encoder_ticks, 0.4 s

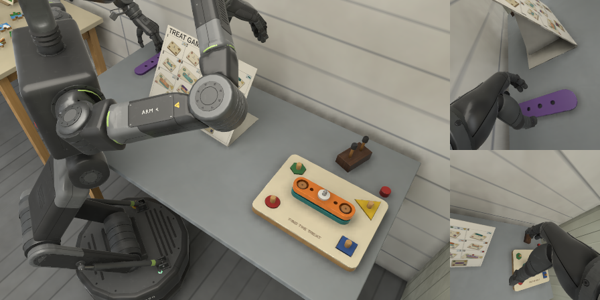R joints 115 34 -73 103 -99 101 -114, 455 -111 459, 0 0 -100, 100 0 0, 96, tips 15 -12 123, 21 106 124, 4 106 125, -13 107 122, -28 104 102. L joints 84 94 -106 89 130 -50 -76, 346 508 86, 0 0 -100, -65 76 0, 67, tips 15 -6 124, 24 -87 125, 7 -88 125, -10 -40 66, -22 -39 59. Torso joints 327. Base. Camera 53 -878 1010, 28 59 -76, 91 -42 1
3354,2440,1213,3215,922,3195,750,96,15,-12,123,21,106,124,4,106,125,-13,107,122,-28,104,102,2999,3113,843,3059,3532,1477,1184,67,15,-6,124,24,-87,125,7,-88,125,-10,-40,66,-22,-39,59,327,0,0,2048

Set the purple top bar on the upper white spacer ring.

3354,2439,1213,3214,922,3195,749,96,15,-12,123,21,106,124,4,106,125,-13,107,122,-28,104,102,2991,3097,834,3038,3555,1469,1139,67,15,-6,124,24,-87,125,7,-88,125,-10,-40,66,-21,-39,58,327,0,0,2048
